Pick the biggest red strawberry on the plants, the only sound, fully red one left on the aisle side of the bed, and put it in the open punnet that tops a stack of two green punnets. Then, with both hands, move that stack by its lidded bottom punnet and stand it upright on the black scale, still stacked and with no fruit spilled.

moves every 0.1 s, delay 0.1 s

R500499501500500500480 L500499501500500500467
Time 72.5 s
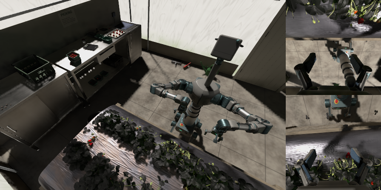C548 R587770428500600500584500446096e526728478 L641759367500600500415500552096e719717374

R499497502500502499500 L496503502499501501500
R497496502500504498500 L489509503497501501500
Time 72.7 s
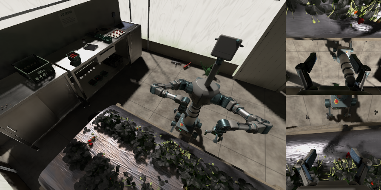C548 R587770428500600500584500445083e526728478 L640759367500600500415500553080e719717374

R495494503501507496500 L480517505495502502500
R493492504501510494500 L472525507493503503500
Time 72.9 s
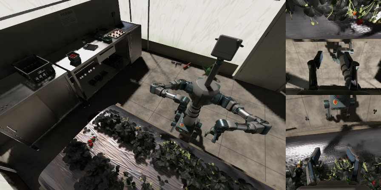C548 R586769428502600500582498443076e525728479 L637762367499600497415501553063e717717373

R492491504501512493500 L467530507492504504500
R492490504502513492500 L465532507492504505500
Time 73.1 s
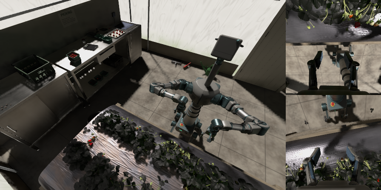C548 R584767429509600501575494434076e523729483 L629770369496599490417502556063e710719371

R492489504502513492500 L465532507491504505500e471506496
R491489504501513493500 L465532507491504505500
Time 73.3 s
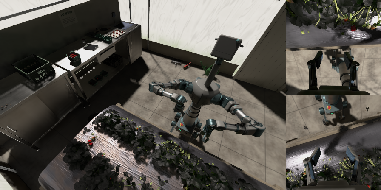C548 R582765429515599501568491427076e522730486 L621778370493598484419503558063e704721370

R491490505501514493500 L465532508491504505500
R492490504502514492500 L465533508491504505500
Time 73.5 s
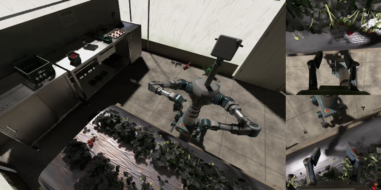C548 R580763430520598500559488420076e521730490 L613785371489597478421505560063e697723370

R492489504502513492500 L465533507491505505500
R492489504502513493500 L465533506491505505500
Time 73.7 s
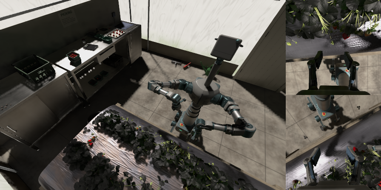C548 R579761431525597500552486416076e520731492 L607791372486595473422506562063e693724369

R493490503502513493500 L466531506491504505500
R494491503501511493500 L469529506492503505500e467514505
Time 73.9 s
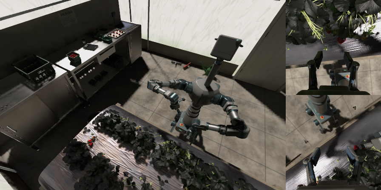C548 R576759431531595498540485410076e519732497 L597800373482592466424509565063e681730370

R495492503501509495500e498500512 L475523505494503504500e474512505
R497494502501507497500 L483515503495502503500
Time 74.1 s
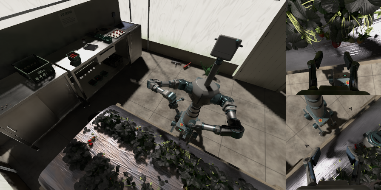C548 R575758432535594497534484407076e518732498 L592805374479590463425510566063e678731371

R500496501500504498500 L491508502497501502500
hold
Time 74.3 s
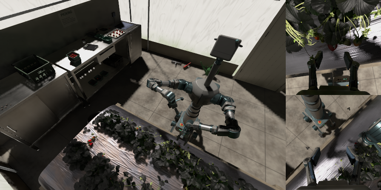C548 R574757432537593496529484406076e518731501 L589808375477589460426511566063e673733371

R502498500
hold
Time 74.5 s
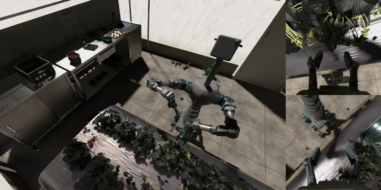C548 R574757432537593495529483406076e518732501 L588808375477589460426511566063e672734372

hold
hold
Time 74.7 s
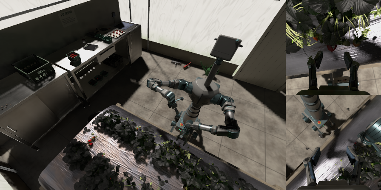C548 R574757432537593495529483406076e518732501 L588808375477589460426511566063e672734372

hold
R502497501 L502497500
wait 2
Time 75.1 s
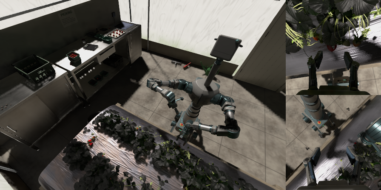C548 R574757432537593495529483406076e518732501 L588808375477589460426511566063e673734372

R502499500 L502498501
hold
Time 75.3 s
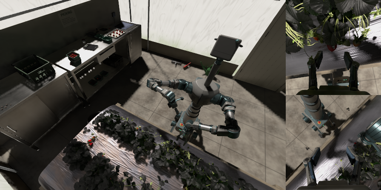C548 R574756432537593495529483406076e518731501 L589808375477589460426511566063e673734372

L501500500
L500506496
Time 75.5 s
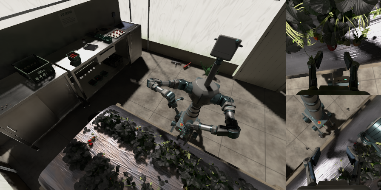C548 R574756432537593495529483406076e518731501 L589808375477589460426511566063e673734371

L499513493499501501500
L498519489
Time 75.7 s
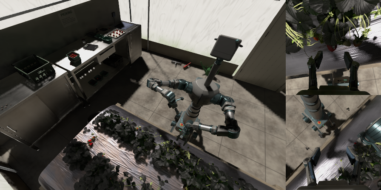C548 R574756432537593495529483406076e518731501 L588810374477589460426511567063e673736371

L497523487
L496522489
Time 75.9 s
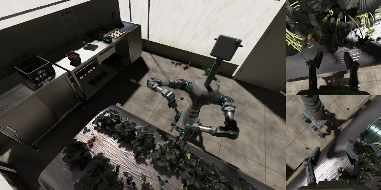C548 R574757432537593495529483406076e518731501 L588813372476588460426511567063e672738371

L497518491e495512501
L498514493e496510501
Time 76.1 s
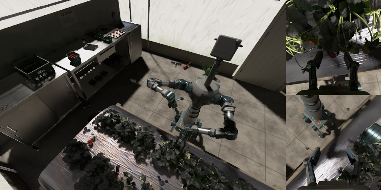C548 R574757432537593495529483406076e518731501 L587819369476588460427511567063e671741371

L498510495e497507501
L499505498500500501500
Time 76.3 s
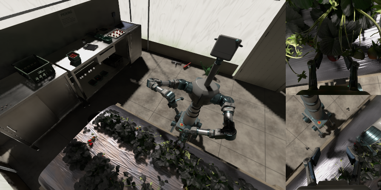C548 R574756432537593495529483406076e518731501 L586823367476588460427511567063e670744371

hold
hold
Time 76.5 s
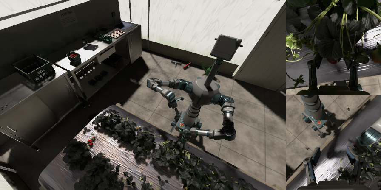C548 R574757432537593495529483406076e518731501 L585824366476588460426510567063e670744371

hold
L502499500500500500481
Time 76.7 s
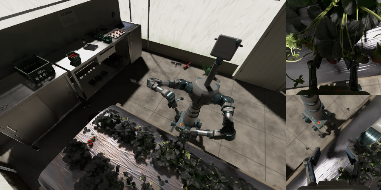C548 R574756432537593495529483406076e518731501 L585824366475588459426510567063e670744371

hold
hold
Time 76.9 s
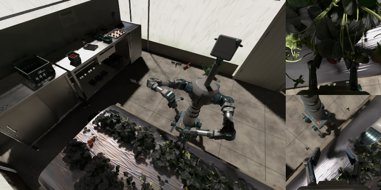C548 R574757432537593495529483406076e518731501 L586824366476588460426510567052e670744371

hold
hold
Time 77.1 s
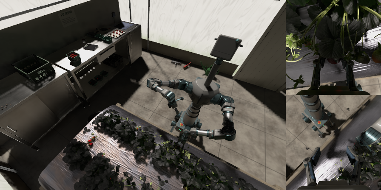C548 R574757432537593495529483406076e518731501 L586824366476588460426510567044e670744371

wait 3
L501498501500500500493
hold
hold
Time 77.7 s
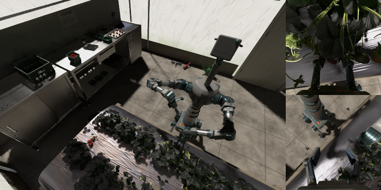C548 R574756432537593495529483406076e518731501 L586824366476588460426510567040e670744371

hold
hold
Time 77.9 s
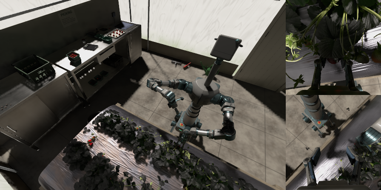C548 R574756432537593495529483406076e518731501 L586824366476588460426510567038e670744371

hold
L506499505
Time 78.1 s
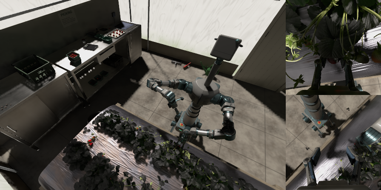C548 R574756432537593495529483406076e518731501 L586824366476588460426510567038e670744371

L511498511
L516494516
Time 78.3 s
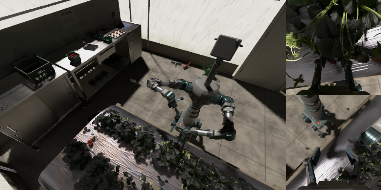C548 R574757432537593495529483406076e518731501 L586824367476588460426510567038e671744371

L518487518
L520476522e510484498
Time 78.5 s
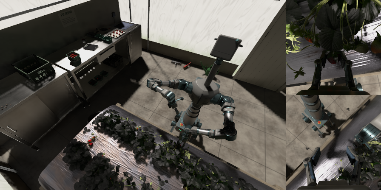C548 R574757432537593495529483406076e518731501 L589823371475588460426510567038e673743371

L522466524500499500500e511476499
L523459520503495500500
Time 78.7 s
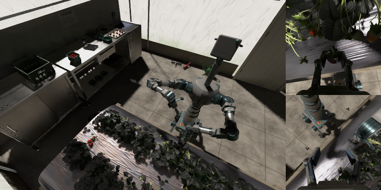C548 R574756432537593495529483406076e518731501 L593819375475588459427510567039e675740370

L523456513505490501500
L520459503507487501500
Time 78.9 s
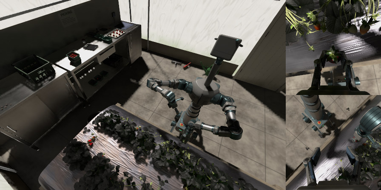C548 R574756432537593495529483406076e518731501 L598810380476588460424509565040e679734370

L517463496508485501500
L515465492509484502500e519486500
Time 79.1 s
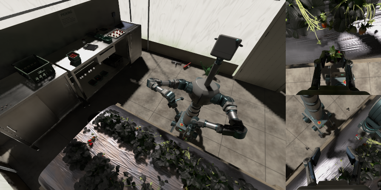C548 R574756432537593495529483406076e518731501 L602801381478590462419505558040e683730369

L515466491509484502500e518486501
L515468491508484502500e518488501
